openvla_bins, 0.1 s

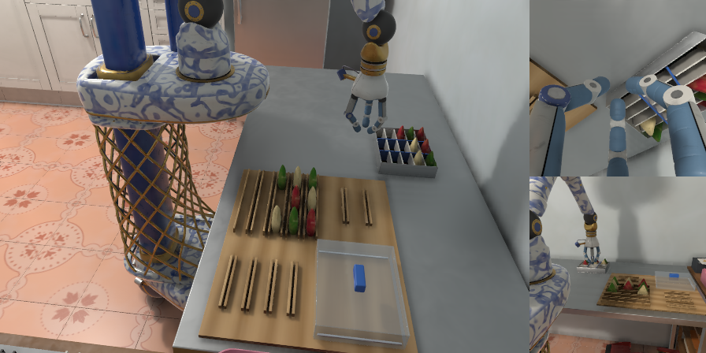R 260 -132 1070, 2 80 60, 98 -15 15, 20, tips 0 -18 147, 16 9 147, -15 9 147. Base. Camera 629, 2 -80 -60

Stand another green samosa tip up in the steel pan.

112 133 120 128 128 128 36 128 128 128 128 128 128 128 128 128 128 128 128
